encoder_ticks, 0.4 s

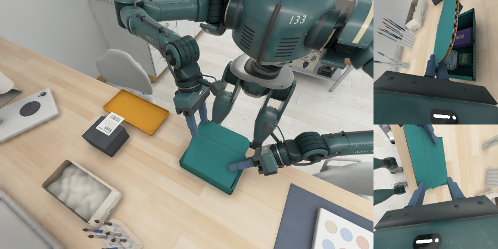R joints 102 38 -91 106 96 -71 -24, 473 -65 203, 21 33 -92, 97 2 23, 54. L joints 71 54 -87 113 66 -24 -45, 502 69 109, 48 -72 -51, -71 3 -71, 6. Torso joints 395. Base. Camera 730 66 646, -45 -31 -83, -50 86 -5
3212,2482,1008,3259,3143,1245,1770,54,2857,2659,1057,3339,2802,1775,1531,6,395,0,0,2048

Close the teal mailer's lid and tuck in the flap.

3228,2280,981,3058,3244,1112,1817,60,2850,2659,1056,3336,2797,1782,1533,0,398,0,0,2048
